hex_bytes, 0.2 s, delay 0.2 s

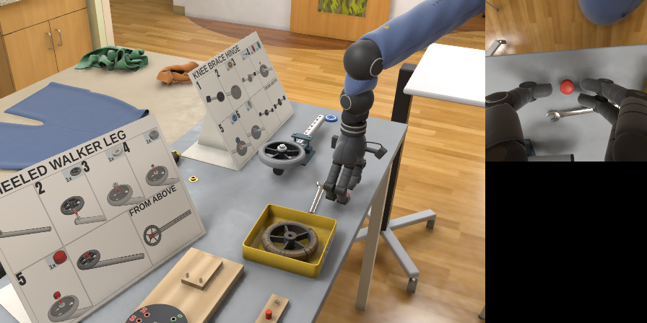R 268 749 1099, 1 100 0, -56 0 -83, 43, tips 0 -34 158, 15 32 159, -15 31 160. Base. Camera 1585, 0 51 86, 100 -1 0

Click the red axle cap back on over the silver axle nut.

802800805800800800BAA80080080080080480E800803810800800800
